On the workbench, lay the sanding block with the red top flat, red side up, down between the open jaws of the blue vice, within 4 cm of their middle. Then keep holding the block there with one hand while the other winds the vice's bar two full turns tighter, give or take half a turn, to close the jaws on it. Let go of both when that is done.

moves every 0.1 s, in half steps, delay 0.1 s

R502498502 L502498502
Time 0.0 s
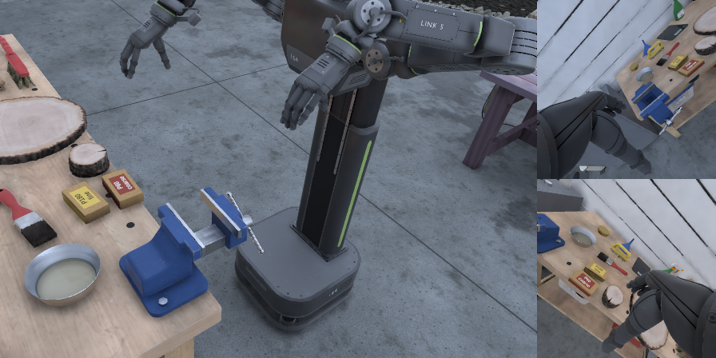C539 R439620492500600500421500438081t513490603i518589604m503590605r489590602l476588586e449570582 L527603429500600500579500562081t513510603i518411604m503410605r489410602l476412586e620570448

Lt506497501i500497499m500499500
Lt531478501i501492497m500492499r500497499
R500500504 Lt549452489i503479488m500478494r499490496l498496498
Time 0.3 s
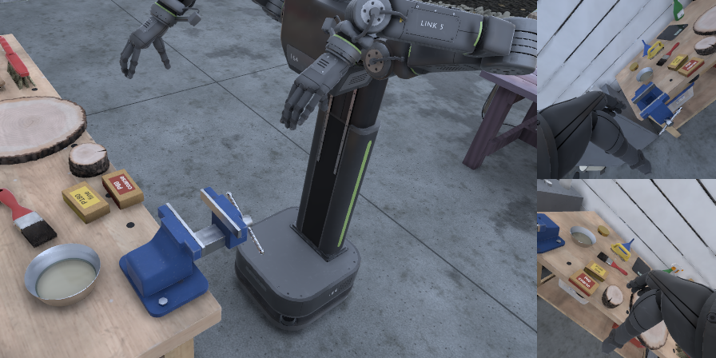C539 R439620492500600500421500438081t513490603i518589604m503590605r489590602l476588586e449570582 L527603429500600500579500562081t516509604i518410604m503410605r489410602l476412586e620570448

R500500504 L500498504t543430472i504473481m500472489r497477487l495492494
Lt511424460i504477481m500474486r496474483l492487488
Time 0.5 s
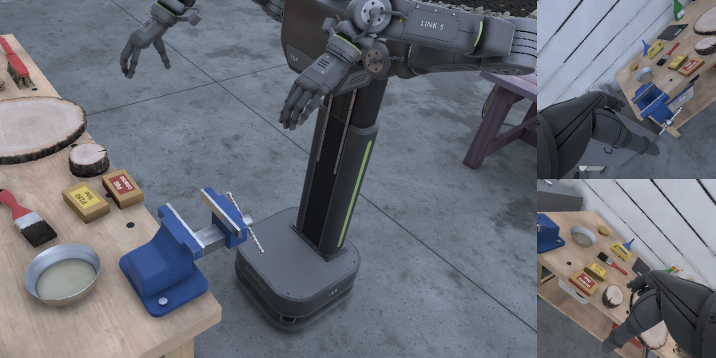C539 R439620492500600500421500438081t513490603i518589604m503590605r489590602l476588586e449570582 L527603429500600500579500562072t552482601i519398598m503396603r489404600l476411585e620570448

Lt490445468i502486486m500481486r497483488l492488488
Lt483470481i501497497m500492493r499492493l495493493
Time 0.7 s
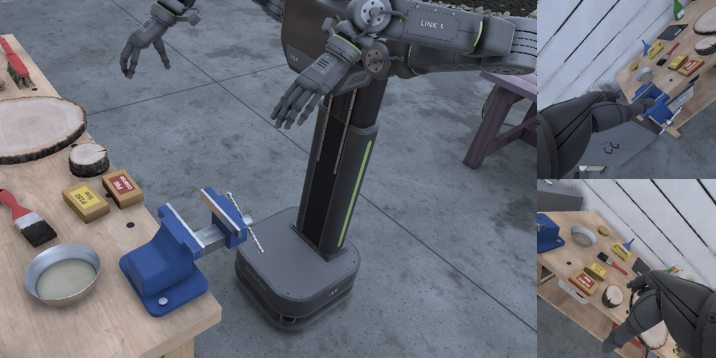C539 R439620492500600500421500438081t513490603i518589604m503590605r489590602l476588586e449570582 L526603429500600500579500562039t564433574i522383586m503379593r486385589l471404580e620569448

Lt489490495i501498498m500500499r499496497
Lt496502505i501506506m500526515r500508506l499501501
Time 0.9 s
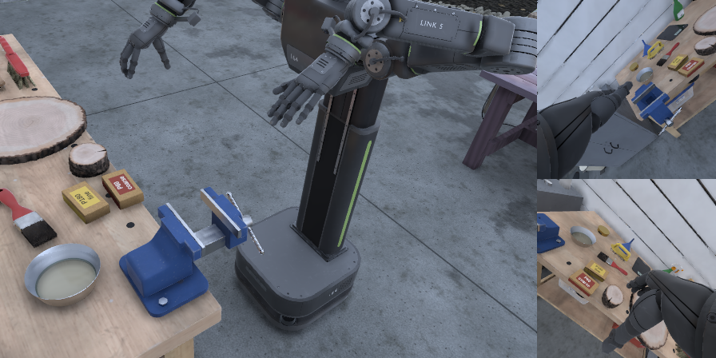C539 R439621492500600500421500438081t513490603i518589604m503590605r489590602l476588586e449570582 L526603429500600500579500562026t552416564i522382585m503374589r486382585l468400576e620569448

Lt492509511i502516513m501572510r503549517l502521511
Lt486514514i502522516m501587475r506584494l509556504
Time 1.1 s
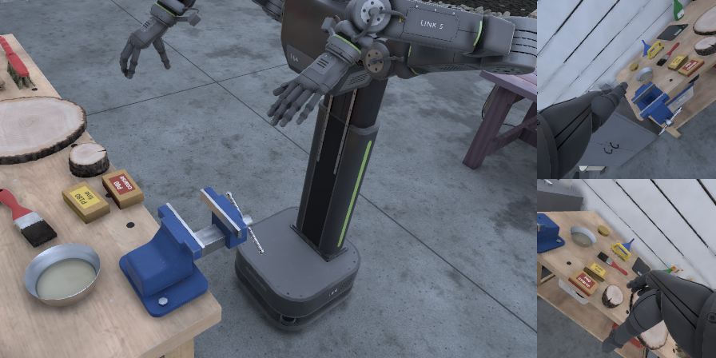C539 R439620492500600500421500438081t513490603i518589604m503590605r489590602l476588586e449570582 L526603429500600500579500562018t550417567i523384587m503388598r486386589l468402577e620569448

Lt480515511i502515510m501564452r506575459l513566477
Lt485512507i500510505m500525455r504540448l510545459
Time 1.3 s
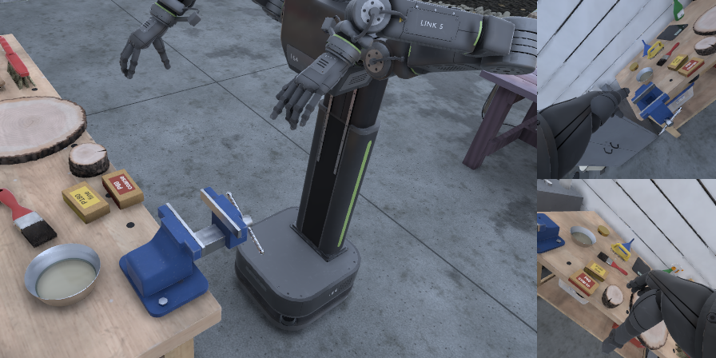C539 R439620492500600500421500438081t513490603i518589604m503590605r489590602l476588586e449570582 L526603429500600500579500562000t540425576i524399598m504457588r489447595l474439588e620569448

Lt490506502i500506502l506516467
Lt496502500i499505502m500500493l503500484
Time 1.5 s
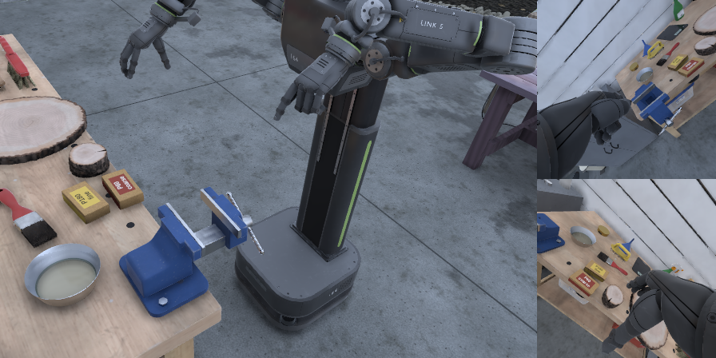C539 R439620492500600500421500438081t513490603i518589604m503590605r489590602l476588586e449570582 L526603429500600500579500562000t530432580i525404600m504467558r492469555l480470555e620569448

Lt499501499l501499495
Rm500499500
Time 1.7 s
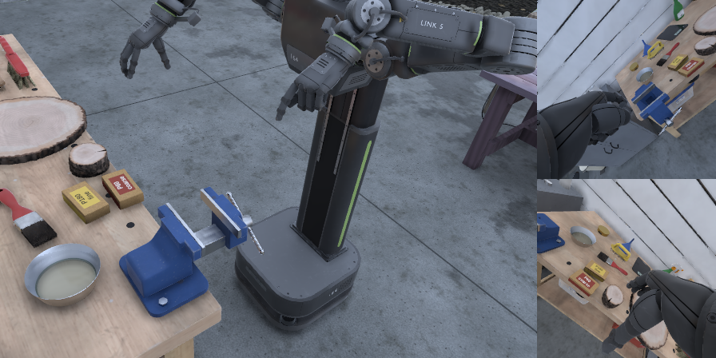C539 R439620492500600500421500438081t513490603i518589604m503590605r489590602l476588586e449570582 L526603429500600500579500562000t527433580i524407602m504467554r492468549l482469548e620569448

Ri498500500m500484499r500491501l500498501
Ri496500500m500463488r500464495l502480506 Ll500500499
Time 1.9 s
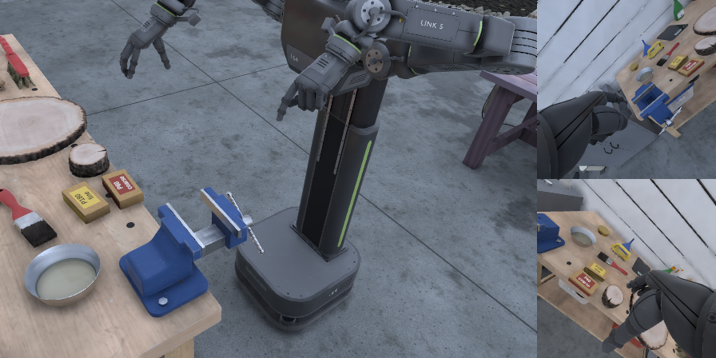C539 R439620492500600500421500438081t513490603i518589604m503589605r489590602l476588586e449570582 L526603429500600500579500562000t528434579i524408602m504466554r492468549l482469546e620569448

Ri496500500m501452468r502446473l505455497
Ri497500500m502463463r502455456l506448474
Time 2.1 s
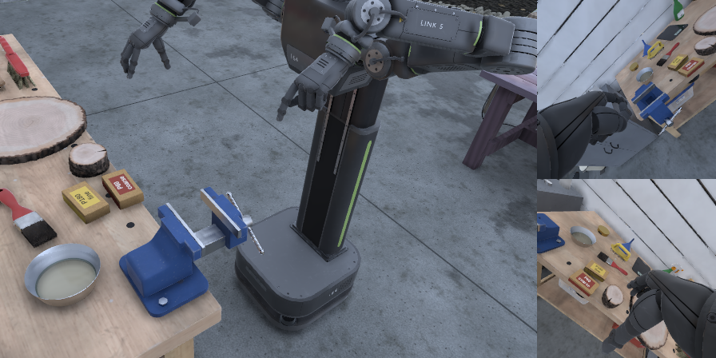C539 R439621492500600500421500438074t513490603i515589604m503563600r489567602l477577590e449570582 L526603429500600500579500562000t528434579i524408602m504466554r492468549l482469546e620569448

Rm502483472l504466460
Rr501496480l502488467
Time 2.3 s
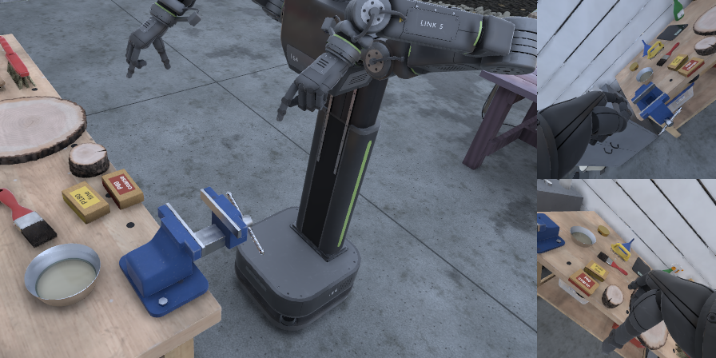C539 R439620492500600500421500438061t513490603i513589604m505538573r491534570l481536575e449570582 L526603429500600500579500562000t528434579i524408602m504466554r492468549l482469546e620569448

Rm500499494l500499487
Rm500500496r500501495l500501495 L502500502
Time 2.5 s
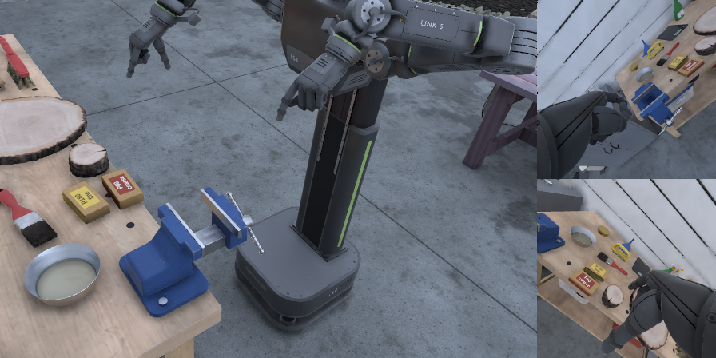C539 R439620492500600500421500438061t513489603i513589604m505537566r492533559l482532553e449570582 L526603429500600500579500562000t528434579i524408602m504466554r492468549l482469546e620569448

R498502498t500505501i500496501 L506508498498500502500
R494508494498500502500 L513522491496500506500
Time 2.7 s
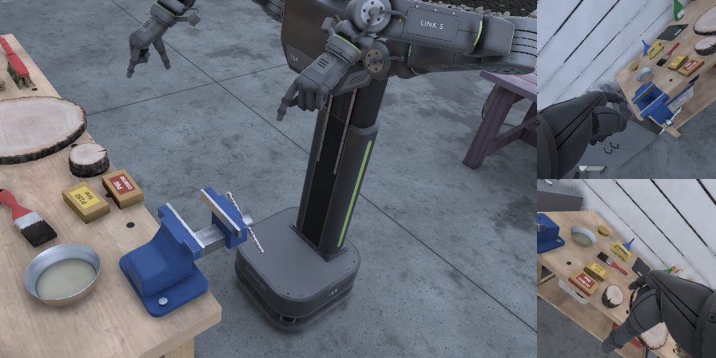C539 R439620492500600500421500438061t513489603i513589604m505536563r492533557l482532551e449570582 L526603429500600500579500562000t528434579i524408602m504466554r492468549l482469546e620570448

R493512490t500505501i500495501 L517532485493500510500
R493512488498500502500t500505501i500494501 L519534483491500511500
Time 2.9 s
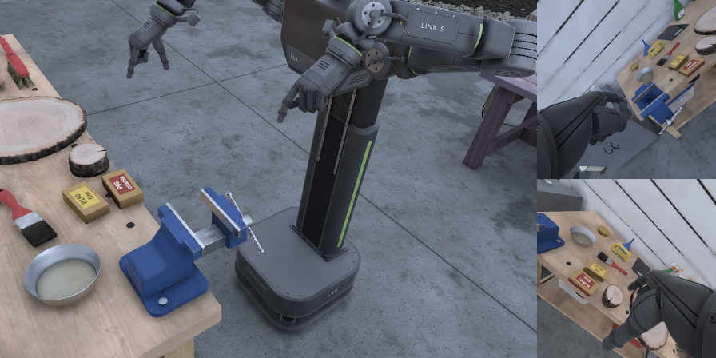C539 R438621491500600500421500438054t513494604i513585605m505537563r492534555l482533550e449570581 L527605428498600499579502562000t528434579i524408602m504466554r492468549l482469546e623574447

R493510488498500502500t500501500i500499500 L519534485491500509500
R493510490 L517532487491500509500
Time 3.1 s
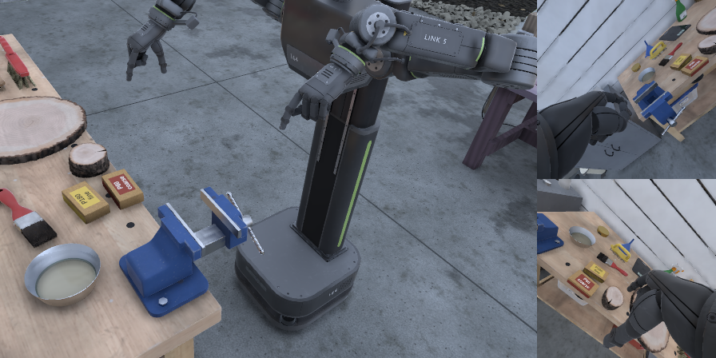C539 R437622490499600499421499438051t513496605i513582605m505537563r492534555l482533550e449571580 L529609426495600496578506562000t528434579i524408602m504466554r492468549l482469546e625581445

R491510491498500502500 L521532485493498510500e517592487
R491512489496500502500 L515534487491500509500e516580493
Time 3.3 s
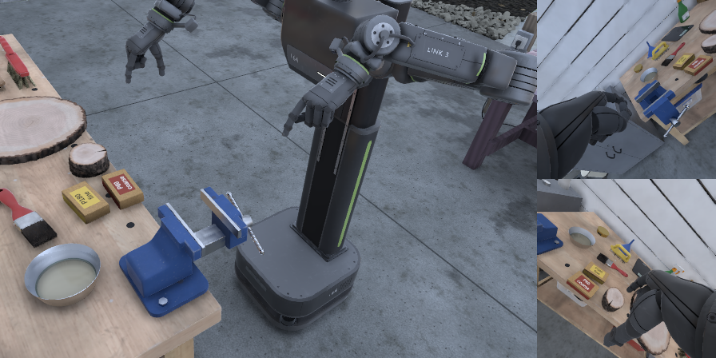C539 R437623488499600499421498438051t513496604i513583605m505537563r492534555l482533550e449572579 L530611425492599494578510562000t528434579i524408602m504466554r492468549l482469546e626590444

R487516483496500504500 L515544485489502511500e537510524
R485520479496500504500 L519552481487502513500e549452549
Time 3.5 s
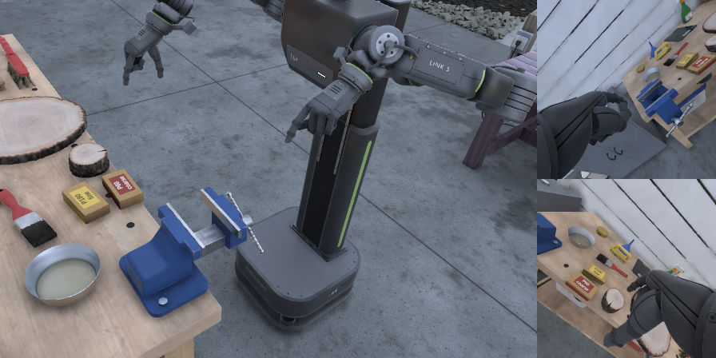C539 R436625487498600498421497438052t513496604i513583605m505537563r492534555l482533550e449572578 L531615423489599492578514562000t528434579i524408602m504466554r492468549l482469546e628594444

R481524479496500504500 L529560478487500515500
R480530475494500504500 L536570474487498517500
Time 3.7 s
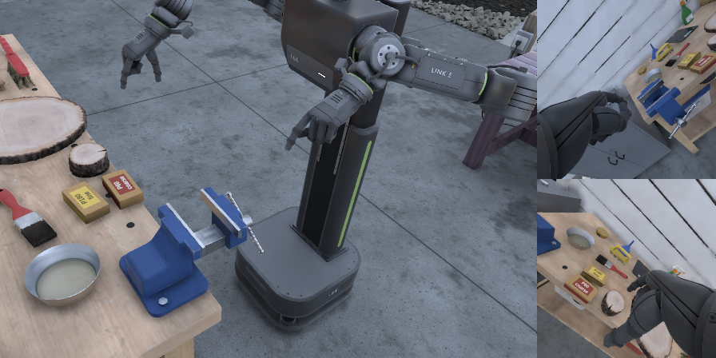C539 R434626485497600497421496438052t513496604i513583605m505537563r492534555l482533550e448574576 L532619421485598488577519560000t528434579i524408602m504466554r492468549l482469546e634587450

R474540464494500506500 L538590468483498523500
R469550456492500507500 L540608464480500527500
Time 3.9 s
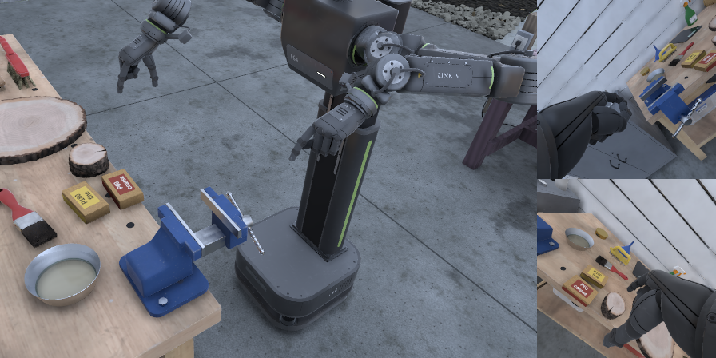C539 R432629483496600495422494438052t513496604i513583605m505537563r492534555l482533550e448576574 L535625418480597484576526560000t528434579i524408602m504466554r492468549l482469546e637584454

R467558452492500507500 L538622468478502529500
R469562454492500507500 L533628480478502529500
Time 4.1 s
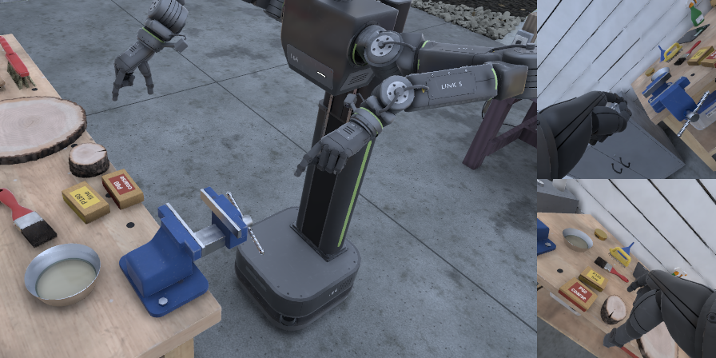C539 R429633478494600493422492438052t513496604i513583605m505537563r492534555l482533550e448579570 L538634414472593477573536558000t528434579i524408602m504466554r492468549l482469546e640586457

R473566458490500507500 L522634493478500529500
R474568464489500509500 L507634512478500529500
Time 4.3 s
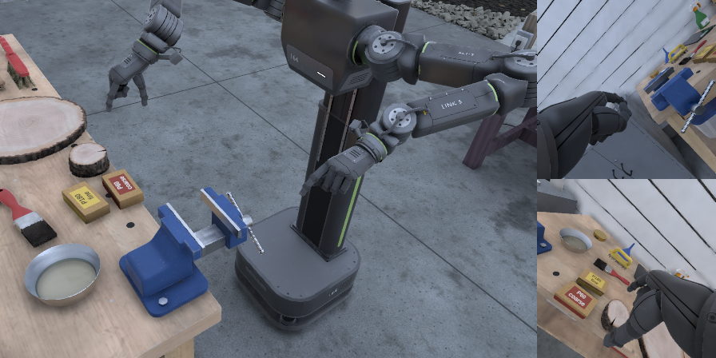C539 R427639474493599491422489439052t513496604i513583605m505537563r492534555l482533550e448583566 L541645412464589472569546555000t528434579i524408602m504466554r492468549l482469546e642595457

R476572470489500509500 L486628535476500527500
R476576474492500507500 L466610560476502529500
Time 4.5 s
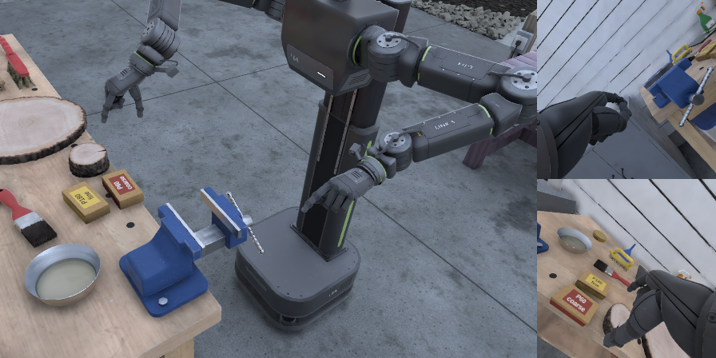C539 R425645470490599488422485439052t513496604i513583605m505537563r492534555l482533550e447587563 L541656412456583466565555552000t528434579i524408602m504466554r492468549l482469546e641604455

R479580477492500507500 L449588581476504529500
R483578481492500507500 L440564596476504531500
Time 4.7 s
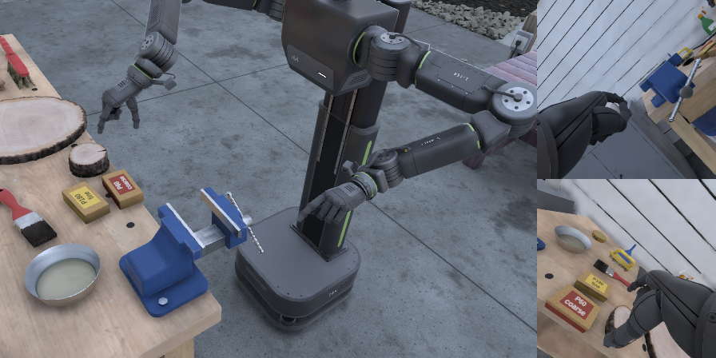C539 R423651468488598486423482439052t513496604i513583605m505537563r492534555l482533550e447591561 L538666417450577460560564548000t528434579i524408602m504466554r492468549l482469546e635608449

R489576485492500507500 L433544608476504531500e371558420
R491568491492500505500 L433528608478502531500e379582442
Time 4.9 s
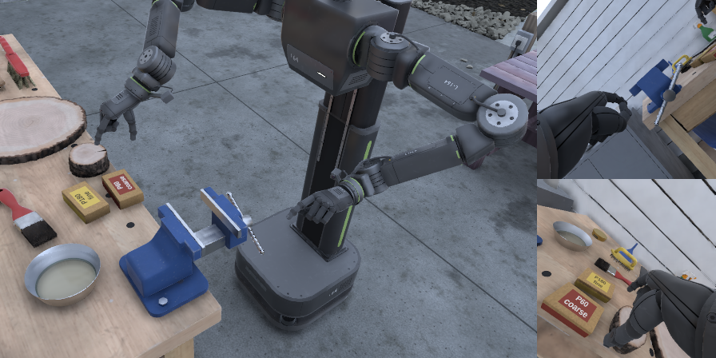C539 R421658466486598484423479440052t513496604i513583605m505537563r492534555l482533550e447596559 L532671424443569455555572542000t528434579i524408602m504466554r492468549l482469546e624611441

R494560494 L436518602482500527500e402598470
R496546498 L445510585485498523500e430598492
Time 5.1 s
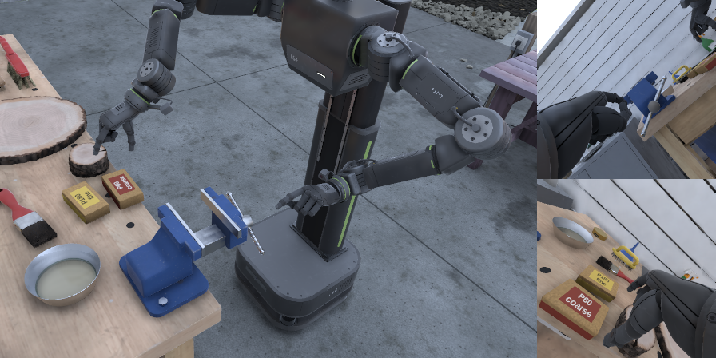C539 R420664465485597482423477440052t513496604i513583605m505537563r492534555l482533550e448600558 L526673433437561452548580536000t528434579i524408602m504466554r492468549l482469546e615619437

R498534500 L458504564487498517500e461584508
R500520502 L473502540491500511500e485562515
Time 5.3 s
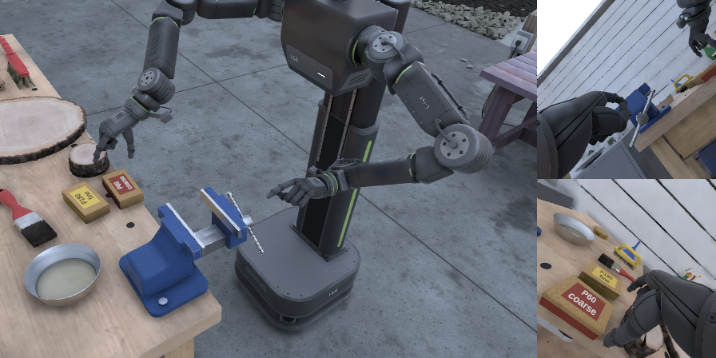C539 R420668464485597481423476440052t513496604i513583605m505537563r492534555l482533550e448602557 L521674440433554449543584533000t528434579i524408602m504466554r492468549l482469546e610627437

R502510502
hold
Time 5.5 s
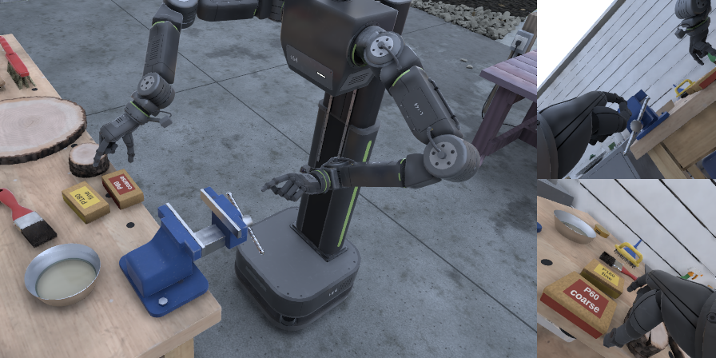C539 R420670464484597481423476440052t513496604i513583605m505537563r492534555l482533550e448603556 L518674443432551447540586531000t528434579i524408602m504466554r492468549l482469546e610631439

hold
R500498502
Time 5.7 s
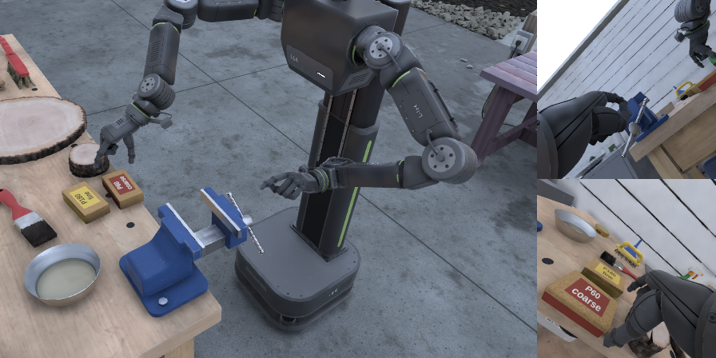C539 R420670464484597481423476440052t513496604i513583605m505537563r492534555l482533550e448603556 L518674444432550447540586531000t528434579i524408602m504466554r492468549l482469546e610631439

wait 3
R502496506 L502496504
hold
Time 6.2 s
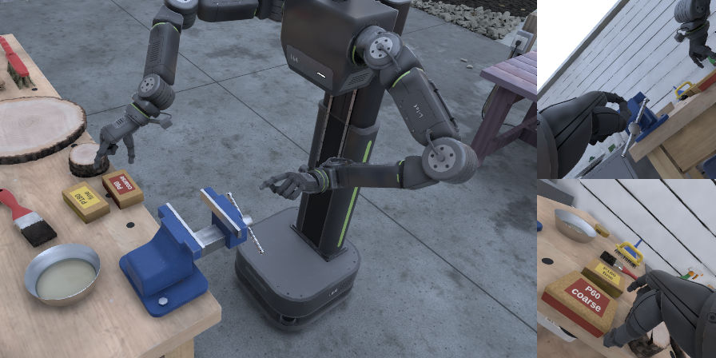C539 R420670464484597481423476440052t513496604i513583605m505537563r492534555l482533550e448603556 L518674443431550447540586531000t528434579i524408602m504466554r492468549l482469546e610631439

hold
hold
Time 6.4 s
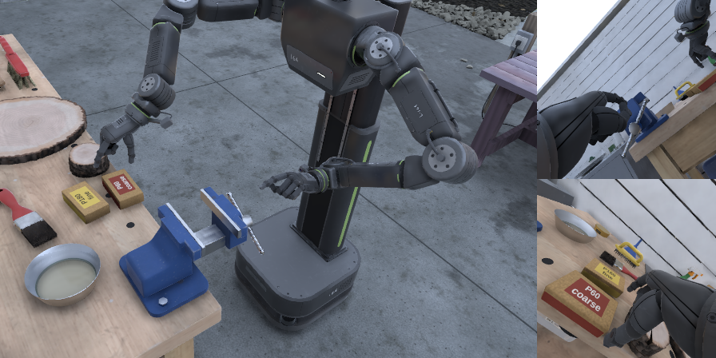C539 R420670464484597481423476440052t513496604i513583605m505537563r492534555l482533550e448603557 L518673444432550447540586531000t528434579i524408602m504466554r492468549l482469546e610631439

hold
R500510500
R498524496
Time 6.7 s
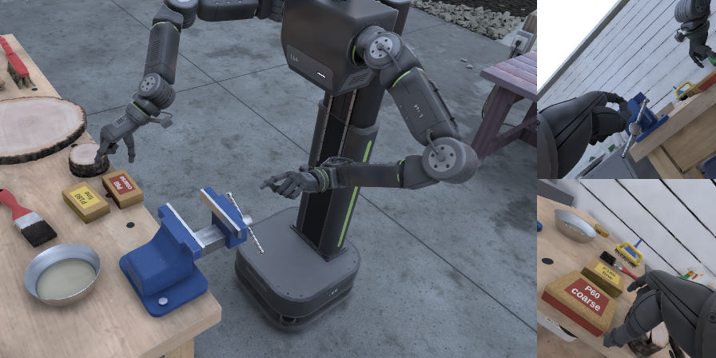C539 R420670464484597481423476440052t513496604i513583605m505537563r492534555l482533550e448603557 L518673444432550447540586531000t528434579i524408602m504466554r492468549l482469546e610631439

R498538494
R498542496
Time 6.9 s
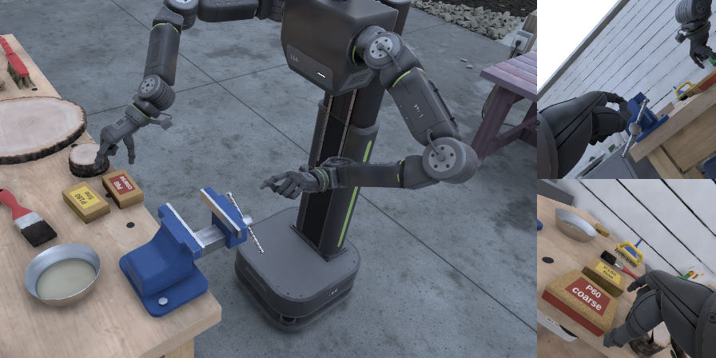C539 R419673464484597481423476440052t513496604i513583605m505537563r492534555l482533550e449606555 L518673444432550447540586531000t528434579i524408602m504466554r492468549l482469546e610631439

R500540498
R500532502
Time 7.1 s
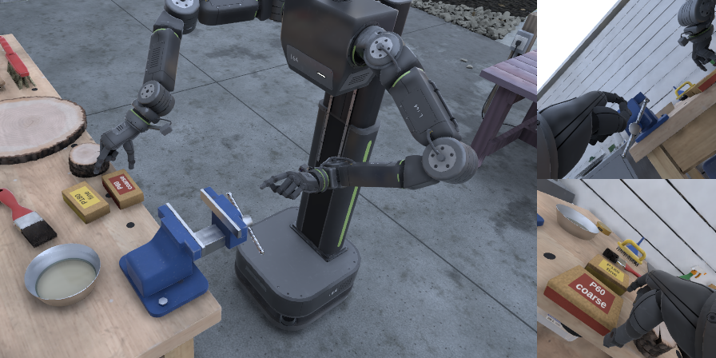C539 R419676463485597481423476440052t513496604i513583605m505537563r492534555l482533550e449608554 L518673444432550447540586531000t528434579i524408602m504466554r492468549l482469546e610631439

R502520502
hold
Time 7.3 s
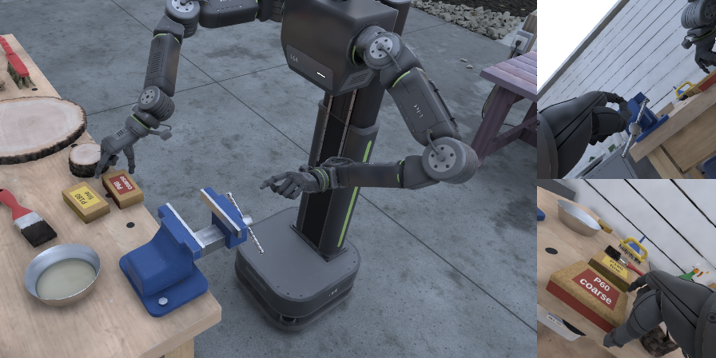C539 R419679463484597481423476440052t513496604i513583605m505537563r492534555l482533550e450610554 L518673444432550447540586531000t528434579i524408602m504466554r492468549l482469546e610631439

hold
hold
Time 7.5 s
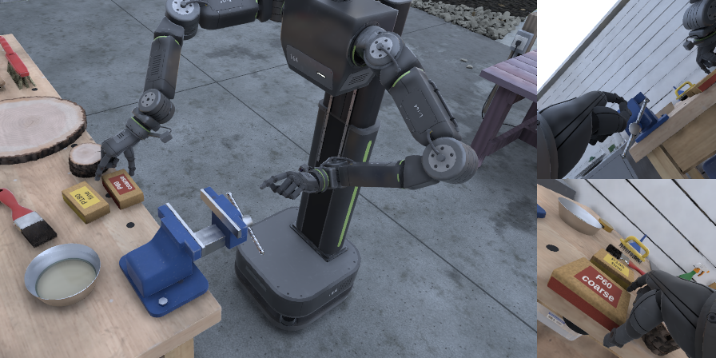C539 R419680463484597481423476440052t513496604i513583605m505537563r492534555l482533550e450610554 L518673444431550447540586531000t528434579i524408602m504466554r492468549l482469546e610631439

Rt500504500i500496500
Rt500506500i500494500
Ri500494500
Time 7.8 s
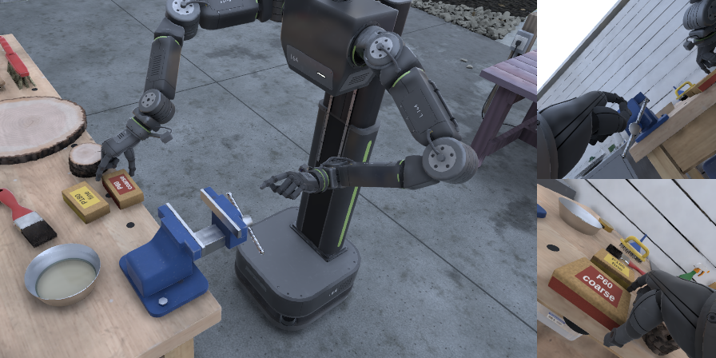C539 R419680463484597481423476440047t513499604i513580605m505537563r492534555l482533550e450610554 L518673444432550447540586531000t528434579i524408602m504466554r492468549l482469546e610631439

Rt500505500i500494500
Rt500505500i500494500
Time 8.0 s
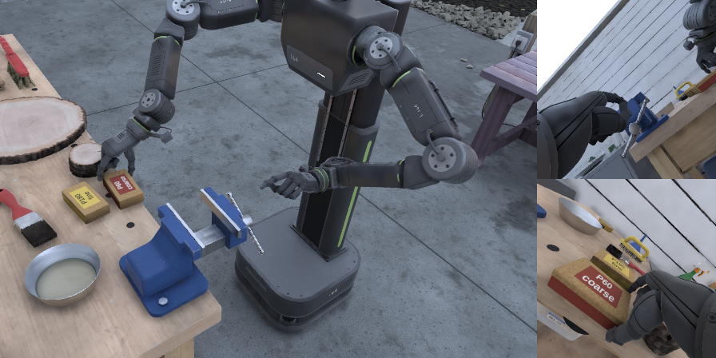C539 R419680463484597481423476440043t513501604i513577605m505537563r492534555l482533550e450610554 L518673444432550447540586531000t528434579i524408602m504466554r492468549l482469546e610631439

Rt500502500i500499500
Rt500512500i500488500m500500499r500500499
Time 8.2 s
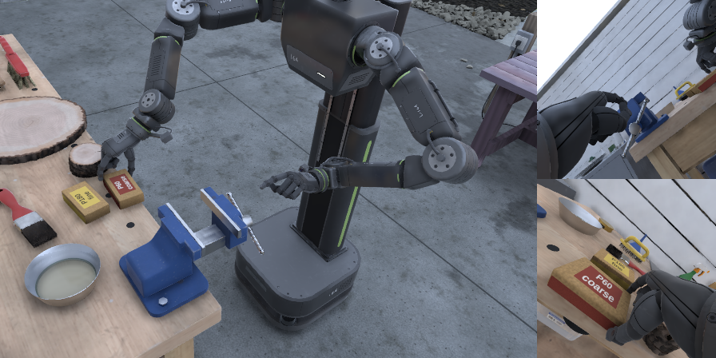C539 R419680463484597481423476440042t513502604i513576605m505537563r492534555l482533550e450610554 L518673444431550447540586531000t528434579i524408602m504466554r492468549l482469546e610631439

Rt501525498i501476498m500500497r500500497l500500498
Rt502534495i503466494l501500498
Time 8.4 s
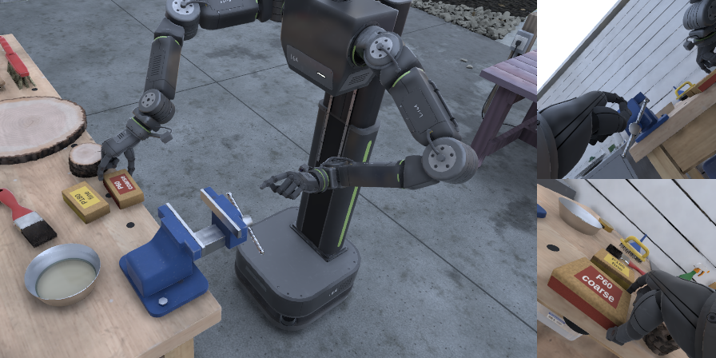C539 R419680463484597481423476440040t513503604i513574605m505537562r492534554l482533549e450610554 L518673444431550447540586531000t528434579i524408602m504466554r492468549l482469546e610631439

Ri503468495m500500497
Rt502535494i503467494m500500497r500500498l501501498
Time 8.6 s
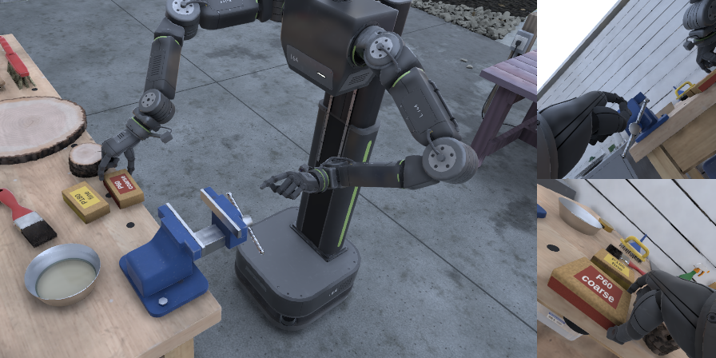C539 R419680463484597481423476440039t513504604i514573605m505537560r492534553l482533548e450610554 L518673444431550447540586531000t528434579i524408602m504466554r492468549l482469546e610631439

Rr500500498
Ri502467493m500500497r500500498l500500498
hold
